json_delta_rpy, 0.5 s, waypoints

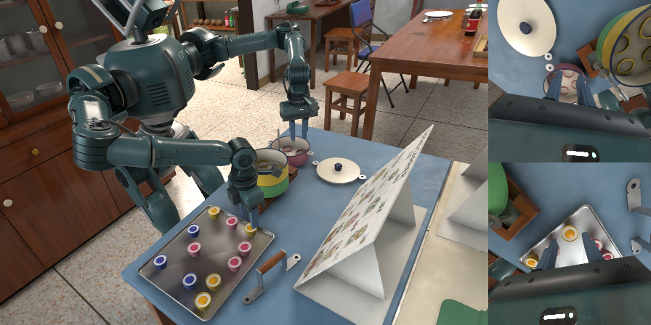R 495 -139 67, 0 0 -100, 91 -42 0, 46. L 460 192 138, 0 0 -100, -69 -72 0, 27. Base. Camera 899 -582 667, -55 61 -57, 79 61 -11

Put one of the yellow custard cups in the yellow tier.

{"right": {"position": {"x": 0.0, "y": -0.2, "z": 0.5}}, "left": {"position": {"x": -57.7, "y": 109.5, "z": -43.6}, "rotation": {"roll": 0.2, "pitch": 0.0, "yaw": 38.4}}, "base": {"forward": 0.1, "left": 0.0, "turn_left": 0.0}}
